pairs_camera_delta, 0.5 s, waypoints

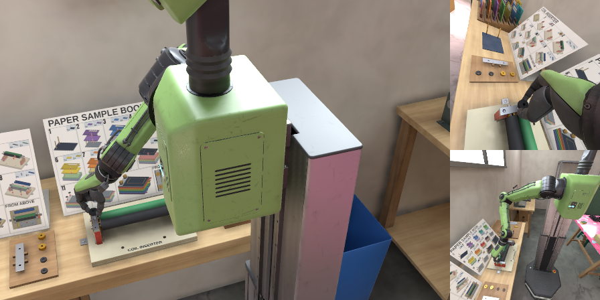R -367 168 1390, 3 82 57, -94 -18 30, 8, tips 16 31 124, 16 64 125, 7 45 63, -10 42 56. Base. Camera 1052, -1 -81 -58

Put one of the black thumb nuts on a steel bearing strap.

position x=+0 y=+7 z=+5 rotation rx=+0.5 ry=+0.8 rz=+1.3 grip=-8 thumb thumb_x=+1 thumb_y=+15 thumb_z=-5 index index_x=+2 index_y=-15 index_z=-5 middle middle_x=+0 middle_y=+0 middle_z=+0 ring ring_x=+0 ring_y=+0 ring_z=+0
